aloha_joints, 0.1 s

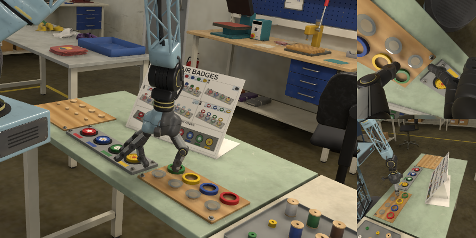R joints 41 40 18 126 -37 19 -101, 521 -216 46, 0 0 -100, -33 94 0, 70, tips 0 -54 176, 30 122 160, 0 39 178, -30 124 157. Torso joints 606. Camera -482 -787 615, 83 43 -34, 49 -87 9
[0.718, 0.693, 0.322, 2.201, -0.641, 0.339, -1.764, 0.46, 0.000, -0.054, 0.176, 0.030, 0.122, 0.160, 0.000, 0.039, 0.178, -0.030, 0.124, 0.157, 0.606]

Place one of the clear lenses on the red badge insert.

[0.713, 0.696, 0.311, 2.199, -0.632, 0.334, -1.742, 0.39, 0.000, -0.044, 0.176, 0.030, 0.125, 0.156, 0.000, 0.037, 0.178, -0.030, 0.124, 0.157, 0.606]
